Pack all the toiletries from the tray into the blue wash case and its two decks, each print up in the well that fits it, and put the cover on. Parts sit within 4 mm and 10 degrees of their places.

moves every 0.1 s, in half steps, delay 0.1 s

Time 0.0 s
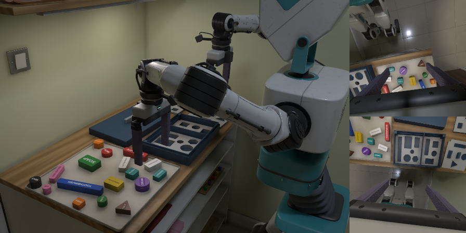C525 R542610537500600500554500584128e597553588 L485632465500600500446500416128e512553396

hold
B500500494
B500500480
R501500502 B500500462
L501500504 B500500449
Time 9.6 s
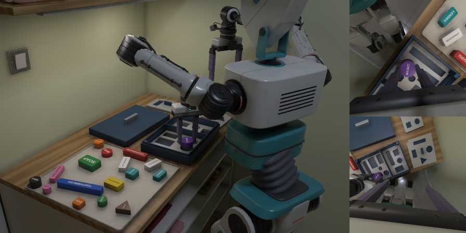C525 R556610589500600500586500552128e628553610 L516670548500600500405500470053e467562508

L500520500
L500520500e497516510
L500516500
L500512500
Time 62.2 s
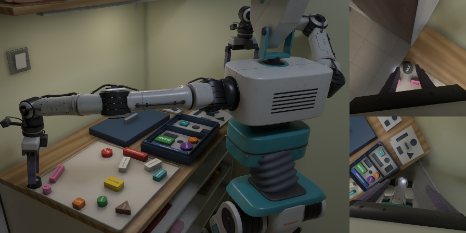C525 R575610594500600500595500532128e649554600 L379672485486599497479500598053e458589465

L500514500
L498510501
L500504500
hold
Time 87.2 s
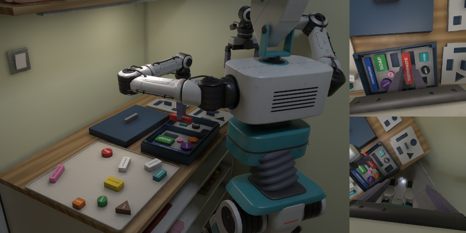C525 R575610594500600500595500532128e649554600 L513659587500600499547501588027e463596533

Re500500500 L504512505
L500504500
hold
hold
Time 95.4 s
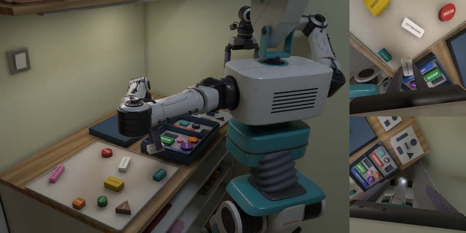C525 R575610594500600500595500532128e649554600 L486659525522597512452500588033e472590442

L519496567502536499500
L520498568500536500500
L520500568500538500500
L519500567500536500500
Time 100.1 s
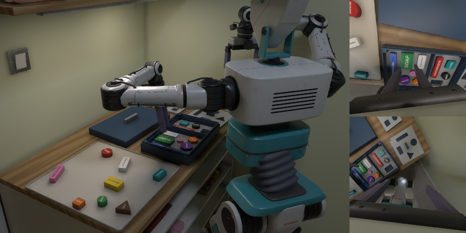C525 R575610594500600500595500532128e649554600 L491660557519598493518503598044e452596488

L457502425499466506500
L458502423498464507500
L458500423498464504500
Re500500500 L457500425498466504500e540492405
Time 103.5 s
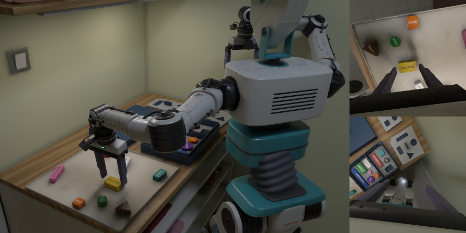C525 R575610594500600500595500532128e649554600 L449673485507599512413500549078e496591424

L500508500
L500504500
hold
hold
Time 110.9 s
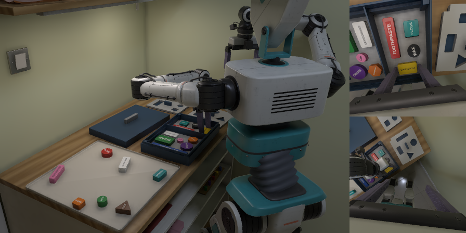C525 R575610594500600500595500532128e649553600 L539675584512599494547500588071e471606543

L500450503
L503438510501502502500
L508450539502504503500e520466530
L514470570504504505500
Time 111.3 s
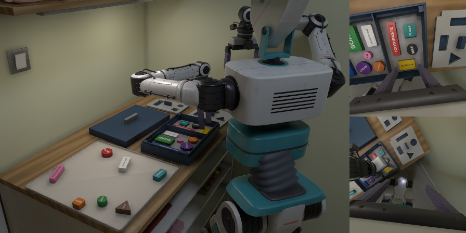C525 R575610594500600500595500532128e649553600 L540665585512599494547499588071e471602544

L519486589502504506500
L522496600502504506500
L521502602505504506500
L521502602506504505500
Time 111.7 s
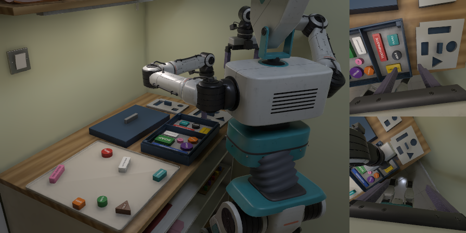C525 R575610594500600500595500532128e649554600 L544660603508600495550500586071e483598556

L521504602506504505500
L520508601506504508500
L519522589506504508500
L515536575506504505500
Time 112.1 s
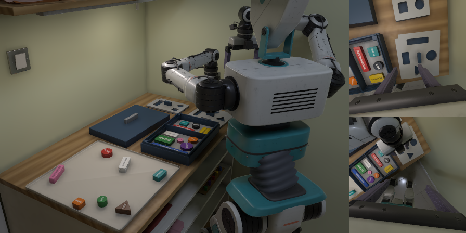C525 R575610594500600500595500532128e649554600 L549661625503600497553500585071e502597566

L508540547505504504500
L502532522e525506506
L499518508
L498506501
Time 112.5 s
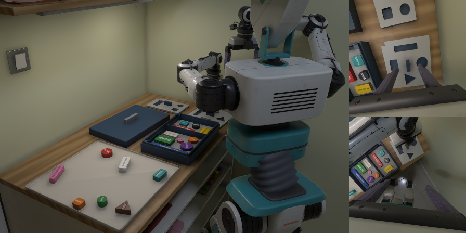C525 R575610594500600500595500533128e649553600 L551669636500600500555500583071e515599570

hold
hold
L501512502501500502463
L501524502
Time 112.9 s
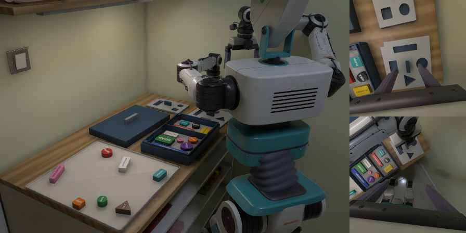C525 R575610594500600500595500532128e649553600 L551670636500600500555499583071e515599570

L500528500
L498526501
L500520500
L500512500
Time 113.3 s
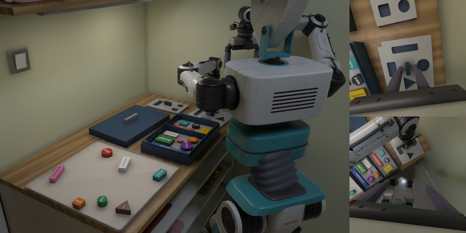C525 R575610594500600500595500532128e649553600 L551675636500600501555500583034e516602570

hold
hold
hold
L500500500500500500473
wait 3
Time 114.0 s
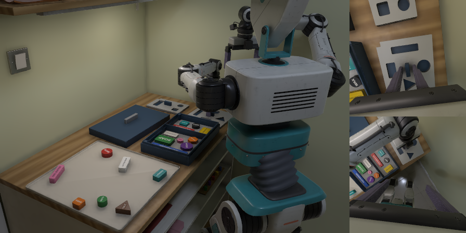C525 R575610594500600500595500532128e649553600 L551676636500600501555500583034e516603570

hold
hold
hold
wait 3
L500486500
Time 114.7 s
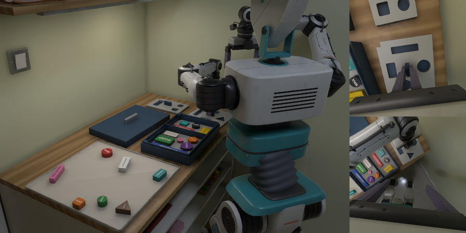C525 R575610594500600500595500532128e649553600 L551676636500600501555500583013e516603570

L500466500
L500438500
L499420496
L488428479
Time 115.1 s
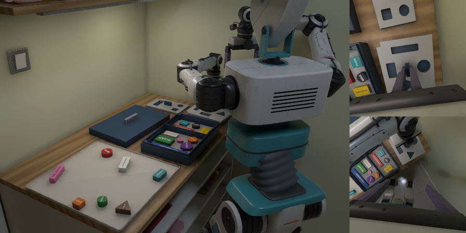C525 R575610594500600500595500532128e649553600 L551664636500600501555499583013e514597570

L475446458e438470485
L460470432497498500500e411484470
L450490412497496500500e399498454
L444500405e396504444
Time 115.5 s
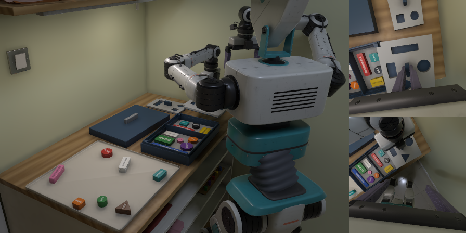C525 R575610594500600500595500532128e650553600 L544657625500600501554499584013e501593566

L444500402497496500500e406502441
L445500403e415502437
L445502403497496500500e422502432
L445502403
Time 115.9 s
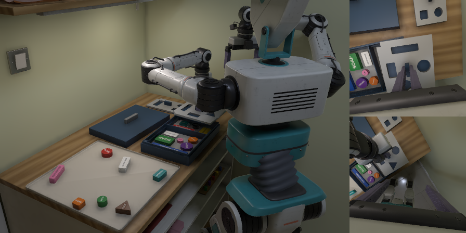C525 R575610594500600500595500532128e650554600 L530657601500600502552499585013e475594549

L445500403497498500500
L445500403497496500500
L445502403
L445502403497498500500
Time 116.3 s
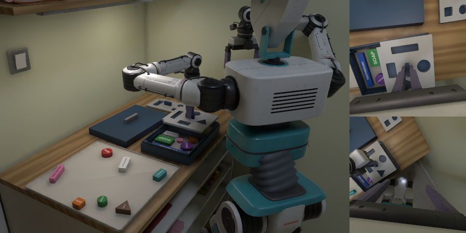C525 R575610594500600500595500532128e649554600 L519657583500600501550499587013e464594535

L445502403497496500500
L447504409
L453508420498498501500
L468516446
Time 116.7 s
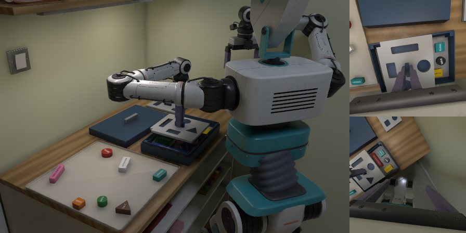C525 R575610594500600500595500532128e649554600 L507657563500600501548499588013e454595512

L485522474
L495516491497498500500
hold
L500500500
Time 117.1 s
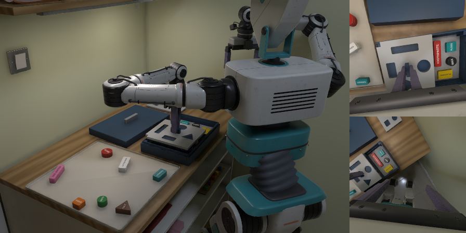C525 R575610594500600500595500532128e649554600 L504661557500600500547500588013e453596502

hold
hold
L500502500506500501500
L499506498511500501500
L500508497508500501500
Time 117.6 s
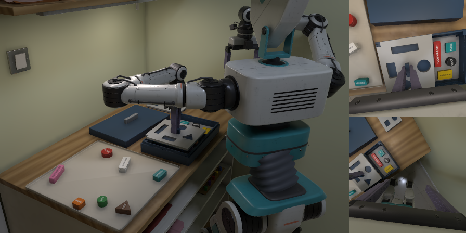C525 R575610594500600500595500532128e649553600 L504661557499600503547498588013e453596501

L500508497
L502504493
L503502488
L503502490
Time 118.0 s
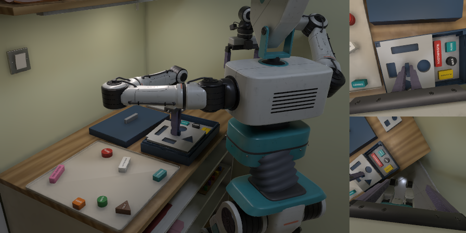C525 R575610594500600500595500532128e649553600 L504663556499600506547496588013e452596498

L502504496497500500500
L500508500492500499500
L500512503490500497500
L498516504
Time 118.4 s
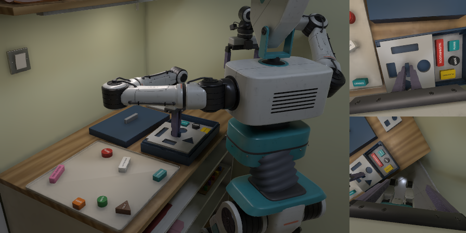C525 R575610594500600500595500532128e649553600 L504664555499600502547499588013e452597499

L500518503
hold
L500502500
L500502500
hold
L500502500500500500521
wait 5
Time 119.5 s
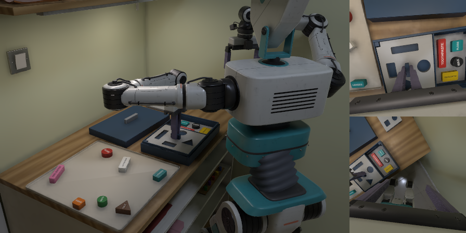C525 R575610594500600500595500532128e649554600 L504667556500600501547499588013e453598500

hold
hold
hold
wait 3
L500492500e499492498
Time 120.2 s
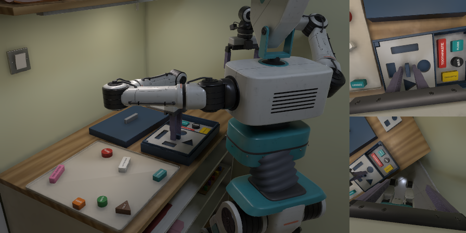C525 R575610594500600500595500532128e649554600 L504667556500600501547499588034e453598500

L500480500e499488498
L500464500e500484503
L500456500
L500462500
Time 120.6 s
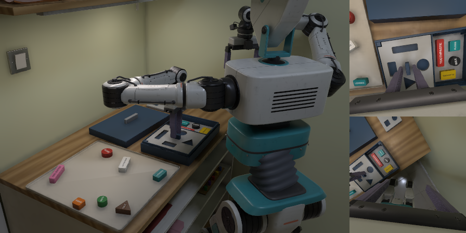C525 R575610594500600500595500532128e649553600 L504663556500600501547499588034e452596500

L500474500
L500488500
hold
hold
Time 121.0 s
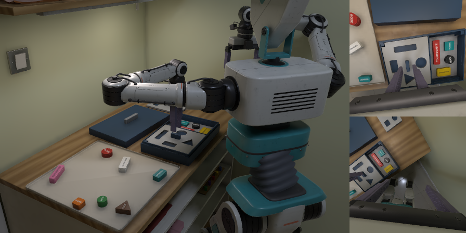C525 R575610594500600500595500532128e649554600 L504657555500600501547499588034e452594500

B500500499
B500500491
B500500475
L501500502 B500500458
R503500500 L502498503500502500500 B500500445
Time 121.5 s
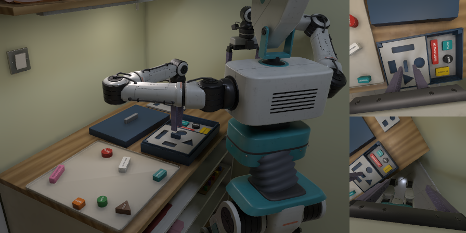C525 R578610594500600500596500529128e653554597 L506657558500600501550499587034e452594505

R503500500 B500500439
B500500439
B500500444
B500500454
